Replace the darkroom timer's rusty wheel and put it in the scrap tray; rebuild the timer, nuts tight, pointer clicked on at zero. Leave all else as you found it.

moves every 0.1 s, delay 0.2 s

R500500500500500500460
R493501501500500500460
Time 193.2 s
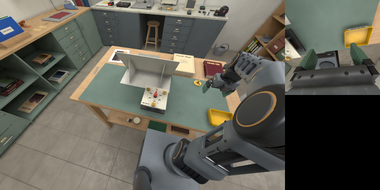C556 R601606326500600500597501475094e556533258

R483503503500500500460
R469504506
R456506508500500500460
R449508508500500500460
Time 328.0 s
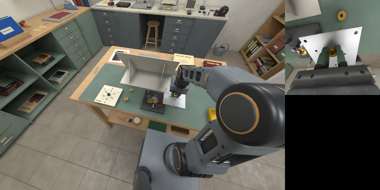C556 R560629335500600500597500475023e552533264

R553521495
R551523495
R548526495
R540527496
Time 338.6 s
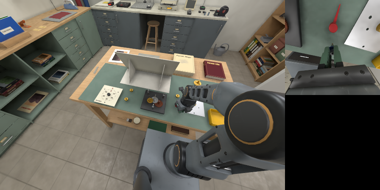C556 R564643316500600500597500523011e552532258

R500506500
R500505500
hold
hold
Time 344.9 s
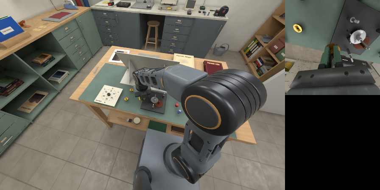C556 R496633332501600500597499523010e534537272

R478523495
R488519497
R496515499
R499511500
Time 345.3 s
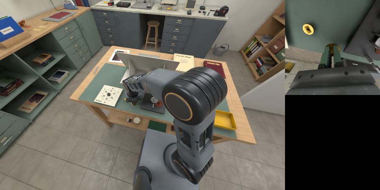C556 R486643329501600500597499523010e527541278

R501506500
R501502500
hold
R500501500
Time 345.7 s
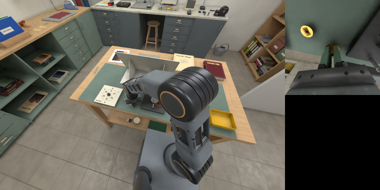C555 R486646329500600500597500523010e526542279

hold
hold
R500501500500500500513
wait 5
R500495500
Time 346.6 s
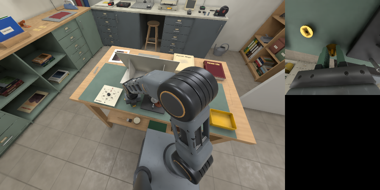C556 R486647329500600500597500523023e526542279

R500487500
R504481501
R511479502
R521477505
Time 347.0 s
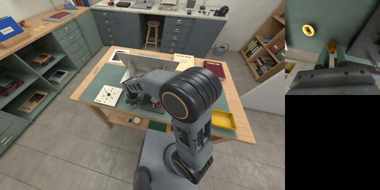C556 R486643329500600500597500523023e527541278

R532472507
R541470509
R545471509
R546476510
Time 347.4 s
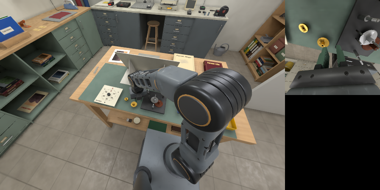C555 R499631332500600500597500523023e536536271

R547481510
R541493509
R532507507
R520522505
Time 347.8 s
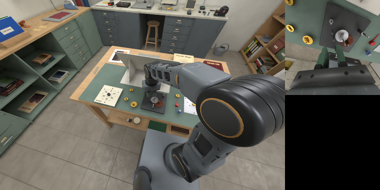C555 R518623336499600500597500523023e543534266

R509532502
R502531500
R500523500
R500513500
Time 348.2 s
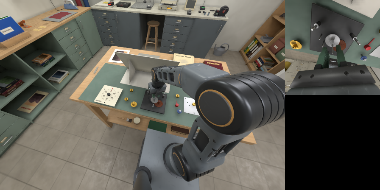C556 R523634338500600500597500523023e543535271

hold
R500501500
R500500500
hold
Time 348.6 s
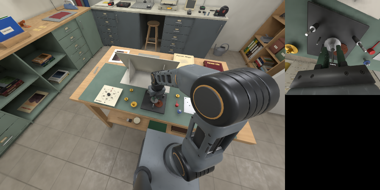C556 R523638338500600500597500523023e542536273

hold
R500506500
R500511500
R500512500
R500509500
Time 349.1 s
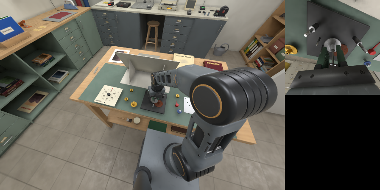C556 R523640338500600500597500523023e542537275

R500505500
R500502500
hold
R500500500499500500477
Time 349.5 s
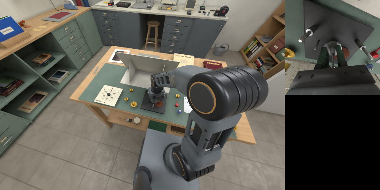C555 R523643338500600500597500523023e541537276

hold
R501500500500500500500
hold
hold
hold
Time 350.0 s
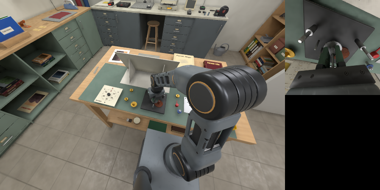C556 R523643338500600500597500523012e542537277

hold
hold
R500490500
R500479500
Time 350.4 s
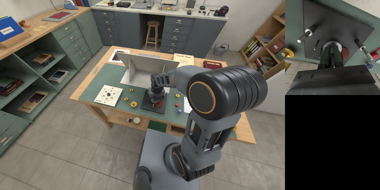C556 R523643338500600500597500523011e542537277

R500472500
R500469500
R500468501
R500468500
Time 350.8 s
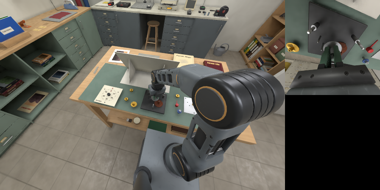C556 R523632337500600500597500523011e543535270

R500470500
R499473501
R492485502
R484500504
